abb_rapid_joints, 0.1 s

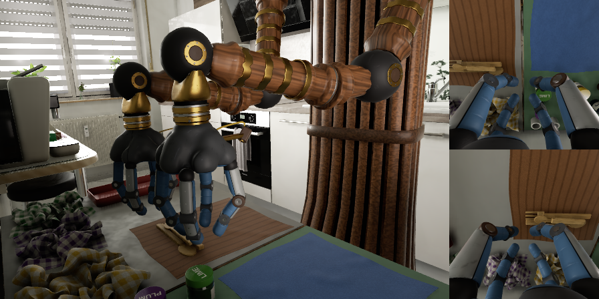R joints -35 20 43 88 -13 -102 -44, 662 -205 829, 0 0 -100, 82 57 0, 40, tips 0 -30 179, 30 0 179, -1 29 179, -30 0 179. L joints -16 27 -5 76 2 -103 -34, 703 33 859, -1 0 -100, -57 82 0, 39, tips 0 30 179, 30 0 179, 0 -29 179, -29 0 179. Torso joints 500. Base. Camera 1019 409 1100, -70 -68 -22, -69 72 -5
T_ROB_R: MoveAbsJ [-35.5,19.7,42.9,88.0,-13.1,-102.1,-43.7], vmax, fine, tool0;
T_ROB_R: g_MoveTo 39.6;
T_ROB_R: Set_thumb [0.0,-29.8,178.9];
T_ROB_R: Set_index [29.8,-0.1,178.9];
T_ROB_R: Set_middle [-0.6,29.3,178.8];
T_ROB_R: Set_ring [-29.6,0.2,179.0];
T_ROB_L: MoveAbsJ [-16.3,26.7,-4.6,76.4,1.7,-102.8,-34.3], vmax, fine, tool0;
T_ROB_L: g_MoveTo 39.3;
T_ROB_L: Set_thumb [0.0,29.7,179.3];
T_ROB_L: Set_index [29.7,0.0,178.9];
T_ROB_L: Set_middle [0.0,-29.2,178.8];
T_ROB_L: Set_ring [-29.2,0.0,178.8];
Set_torso [499.6];
Set_base [0.0,0.0,0.0];

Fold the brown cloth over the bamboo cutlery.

T_ROB_R: MoveAbsJ [-34.0,19.9,42.9,87.5,-13.3,-101.7,-45.0], vmax, fine, tool0;
T_ROB_R: g_MoveTo 39.7;
T_ROB_R: Set_thumb [0.0,-29.7,178.7];
T_ROB_R: Set_index [29.7,0.0,178.7];
T_ROB_R: Set_middle [-0.4,29.5,178.8];
T_ROB_R: Set_ring [-29.2,0.2,178.8];
T_ROB_L: MoveAbsJ [-17.3,27.6,-4.7,72.6,1.9,-99.7,-33.1], vmax, fine, tool0;
T_ROB_L: g_MoveTo 39.1;
T_ROB_L: Set_index [29.4,0.0,179.1];
T_ROB_L: Set_middle [0.0,-29.5,178.9];
T_ROB_L: Set_ring [-29.6,0.0,179.0];
